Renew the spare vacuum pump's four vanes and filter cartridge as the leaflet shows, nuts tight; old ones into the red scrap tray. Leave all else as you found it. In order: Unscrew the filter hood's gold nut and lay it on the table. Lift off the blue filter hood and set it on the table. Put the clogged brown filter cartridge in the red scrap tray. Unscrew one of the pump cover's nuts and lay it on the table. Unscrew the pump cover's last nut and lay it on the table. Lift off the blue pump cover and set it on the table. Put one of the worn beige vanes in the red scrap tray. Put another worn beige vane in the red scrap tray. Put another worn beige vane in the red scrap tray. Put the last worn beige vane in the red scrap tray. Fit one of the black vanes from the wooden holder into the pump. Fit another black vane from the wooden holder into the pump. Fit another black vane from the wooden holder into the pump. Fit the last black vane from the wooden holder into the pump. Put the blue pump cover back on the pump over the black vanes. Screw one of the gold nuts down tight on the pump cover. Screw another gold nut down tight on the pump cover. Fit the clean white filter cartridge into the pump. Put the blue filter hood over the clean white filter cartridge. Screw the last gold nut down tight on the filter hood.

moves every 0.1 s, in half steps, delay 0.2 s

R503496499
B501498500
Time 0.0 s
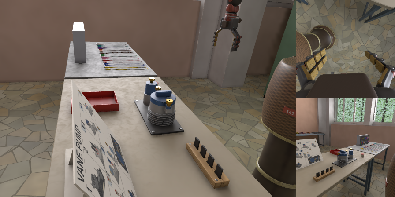C525 R619560575500600499444501583132e663414519

B503491500
B505482500
B507473500
B510464500
B513457500
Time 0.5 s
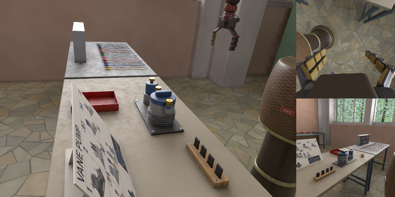C525 R616560578500600500444500583132e660414521

B514451500
B516446500
B517441500
B517439500
B517438500
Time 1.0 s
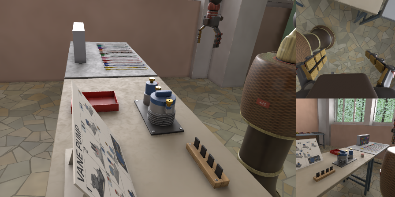C525 R595560595500600499444501583132e641414537

B518438500
B518439500
B517443500
B515447500
B513453500
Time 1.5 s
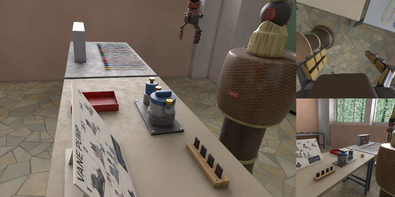C525 R569560617501600499444501583132e615414559

B511460500
B510467500
B507475500
B504485500
B502494500
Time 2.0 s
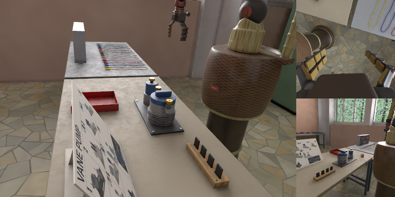C525 R552560632501600499444501583132e597413574

hold
hold
hold
hold
R494500483500514500460
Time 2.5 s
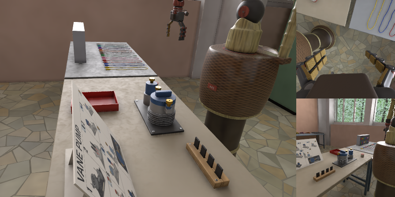C525 R550560633500600500445501583132e594413577

R490502455500532500460
R481504422500552500460
R475506398499568502500
R469506387499576502460
R467508386499580502460
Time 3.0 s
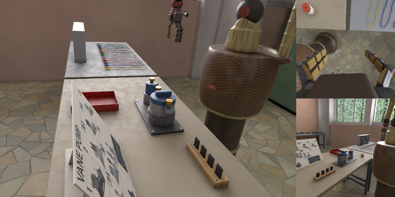C525 R546561622501600500471501596127e592412573

R466510388497580501460
R469510387497580501460
R469508387497580501460
R470508385497580503460
R470508385497582503465
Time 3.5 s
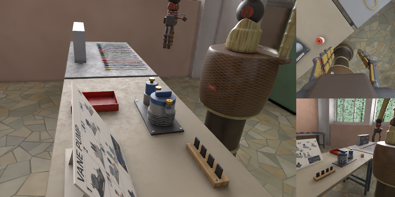C525 R538564595501600501536499593088e589410559

R470508385497582501500
R467508386497580501500
R467508386497580503500
R469508387497582503500
R470508385496582500500
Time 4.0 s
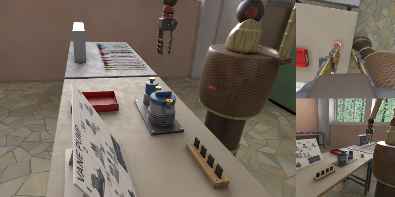C525 R528567562500600501593499537043e584410547

R470508385496582500500
R468508384497582501500
R467508386497580503500
R470508385497580503500
R469508387497580501500
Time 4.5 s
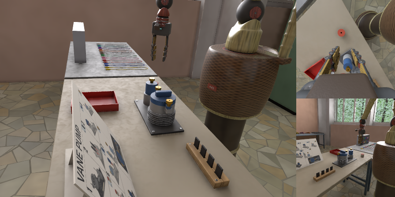C525 R519570532501600501593500464043e577413533

R470508394496576500500
R475504415496560500500
R484502442497542501500
R492498471497522501500
R499496491497508501500
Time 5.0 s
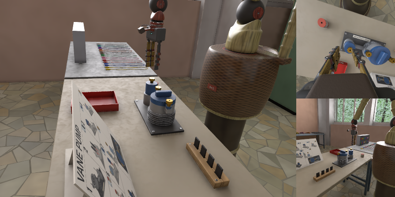C525 R512573507501600501556500417043e571417520

hold
hold
R500498500
hold
hold
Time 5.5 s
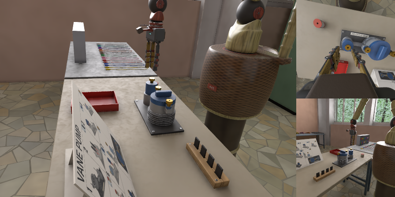C525 R511573503500600500547500412043e570418519

R502494501
hold
hold
hold
hold
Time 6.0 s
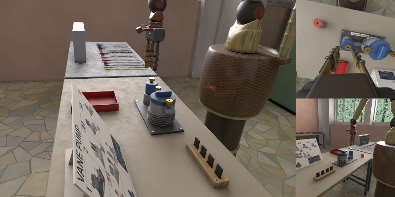C525 R511573503500600500547500412043e570418519

R504514495500502500500
R507530492500506500500
R511548489500506500500
R508554490499506502500
R507548494
R503530499
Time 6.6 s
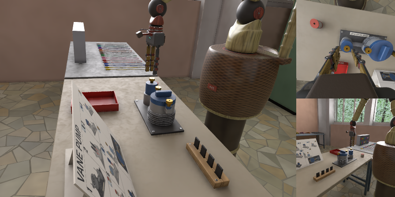C525 R511577502501600500545500411043e566421517

R504512501
hold
hold
R502496501500500500460
R500498500500500500460
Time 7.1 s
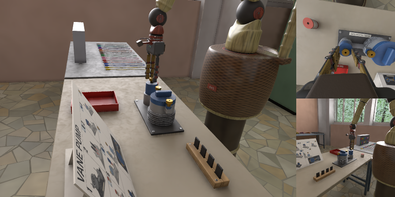C525 R512587501500600500543500410044e562426515

R500498500500500500460
hold
R502496501500500500460
hold
hold
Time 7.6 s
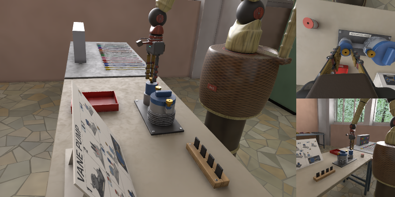C525 R512587501500600500543500410033e562426515

hold
hold
hold
hold
hold
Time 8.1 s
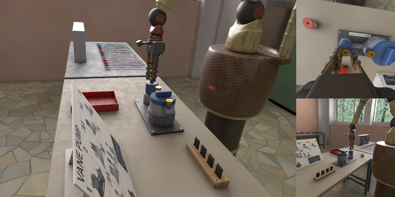C525 R512587501500600500543500410024e562426515

R502496501502450501500
R502496501502400501500
R502496501502380501500
R502496501500378500500
R502496501500378500500
R502496501502378501500
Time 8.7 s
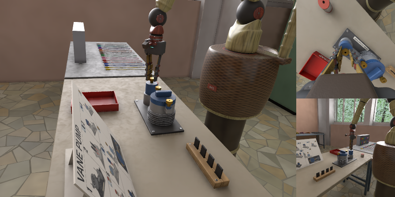C525 R512587501500600500591500458024e562426515

R502496501502378501500
R502496501500376500500
R502496501500376500500
R500496500500378500500
R500496500500378500500
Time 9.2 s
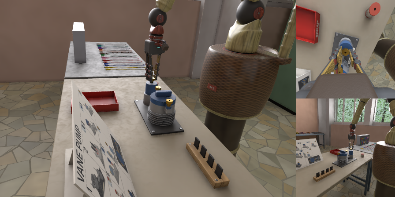C525 R512587501500600500584500555024e562426515

R500496500500378500500
R502496501501378503500
R503496499501378503500
R503496499502378501500
R503496499503378499500
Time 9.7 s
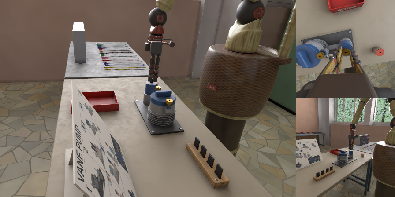C525 R512587501500600500476500597024e562426515

R503496499502376501500
R503498499502376501500
R503498499502378501500
R503498499502378501500
R503498499500378500500
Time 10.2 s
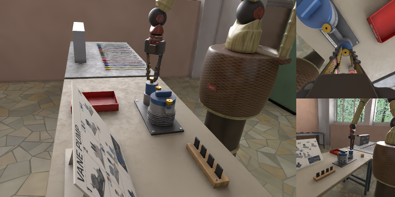C525 R512587501500600500402500520024e562426515

R504498501500378500500
R504498501500378500500
R504498501500378500500
R504498501502378501500
R504498501502386501510
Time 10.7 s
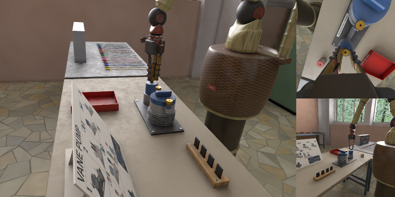C525 R512587501500600500431500428024e562426515

R502498501500428500500
R502498501500472500500
hold
hold
hold
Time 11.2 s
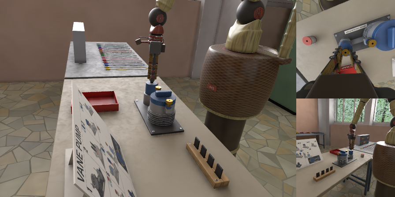C525 R512587501500600500502500400027e562426515

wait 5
R504496501
hold
R504496501
hold
hold
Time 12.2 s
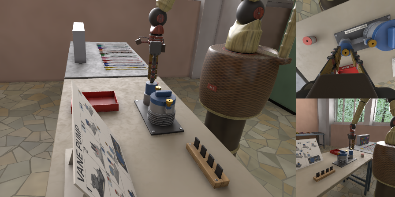C525 R512587501500600500501500400034e562426515

R502496501500548500500
R502496501500600500500
R502498501497622501500
R502498501497622501500
R504496501500622500500
R502496501500622500500
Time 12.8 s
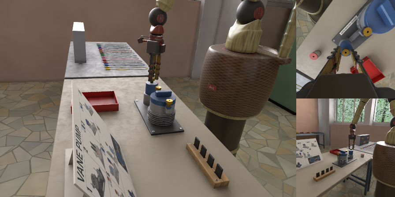C525 R512587501500600500447500415034e563426515

R502498501498622499500
R502498501498622499500
R502496501500622500500
R502496501500622500500
R504496500498622499500
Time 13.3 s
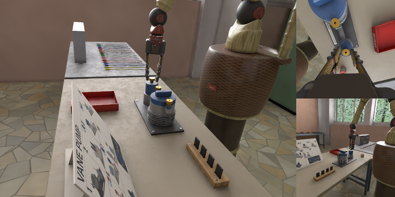C525 R512587501500600500400500500034e563426515

R504498501498622499500
R502498501500622500500
R502498501500622500500
R502496501500624500500
R502496501498624499500
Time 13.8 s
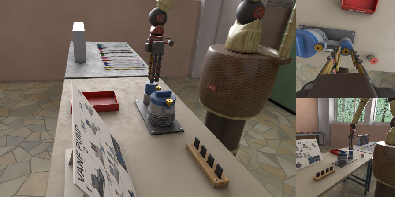C525 R512587501500600500467500595034e563426515

R502496501497622501500
R502496501499622502500
R502496501500622500500
R503496499498612499466
R502498501498572499500
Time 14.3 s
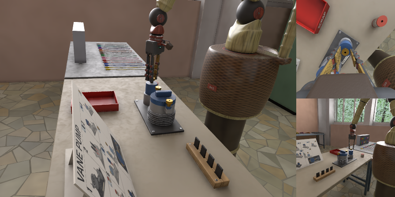C525 R512587501500600500572500570034e563426515

R502498501500528500500
hold
hold
hold
R502496501
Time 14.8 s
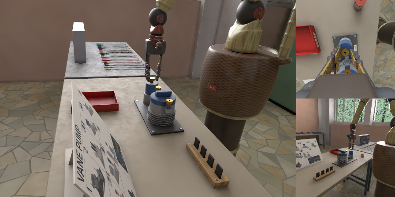C525 R512587501500600500597500522034e563426515

hold
hold
hold
R504496501500450500500
R504496501500400500500
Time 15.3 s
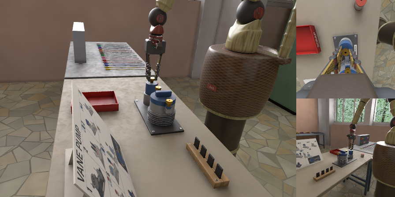C525 R512587501500600500597500523025e563426515

R504496501502380501500
R504496501502378501500
R504496501502376501500
R504496501502376501500
R504498501502376501500
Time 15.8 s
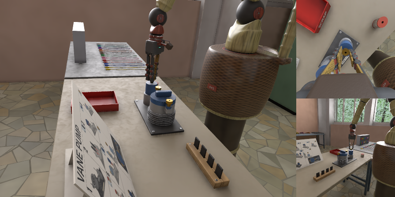C525 R512587501500600500552500585024e563426515

R504498501502376501500
R504498501502378501500
R504498501502378501500
R504498501504378501500
R504498501504378501500
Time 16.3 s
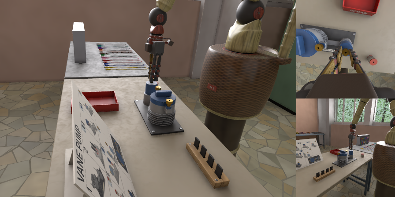C525 R512587501500600499445501584024e563426516

R504498501502376501500
R504498501502376501500
R504498501502378501500
R504498501502378501500
R504498501501376503500
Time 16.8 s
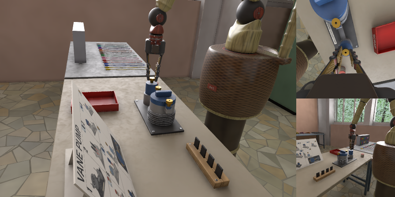C525 R512587501500600499401500486024e563426516

R504498501501376503500
R504498501501378503500
R504498501502388501510
R504498501502428501500
R504498501500472500500
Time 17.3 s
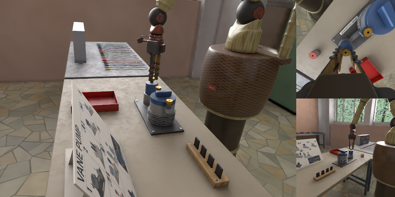C525 R512587501500600500469500405024e563426516

R504498501500494500500
hold
hold
hold
hold
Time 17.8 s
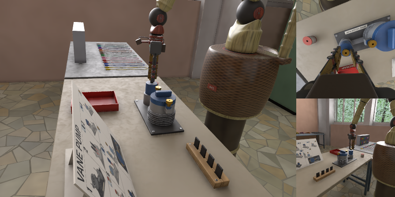C525 R512587501500600500502500400034e563426516

hold
R502496501500550500500
R502496501500600500500
R502498501500622500500
R503498499499622502500
R503498499499622502500
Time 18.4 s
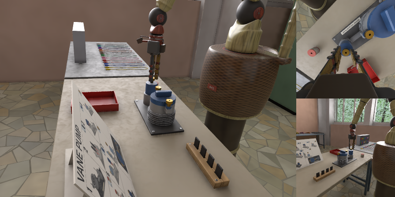C525 R512587501500600500457500410034e563426515

R502496501498622499500
R502496501498622499500
R502496501500622500500
R504498501500622500500
R502498501498624499500
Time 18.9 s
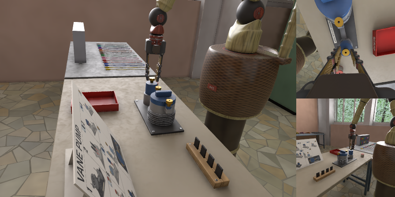C525 R512587501500600500400500500034e563426515

R502498501498624499500
R502496501500622500500
R502496501500622500500
R502496501499622502500
R504498501499622502500
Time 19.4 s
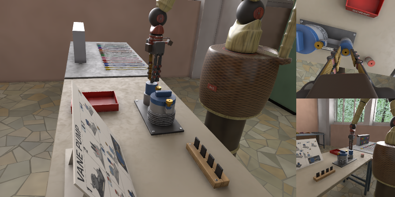C525 R512587501500600500457500590034e563426515

R504498501498622499500
R502496501498622499500
R500496500498622499500
R502496501500622500500
R504498501500614500466
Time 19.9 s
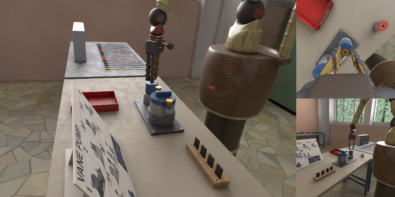C525 R512587501500600500563500578034e563426515

R503498499499572502500
R503496499499528502500
R502496501
hold
hold
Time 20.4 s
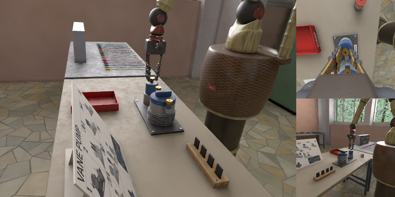C525 R512587501500600500598500522026e564426515

hold
hold
R502498501500450500500
R502498501500400500500
R502498501501380498500
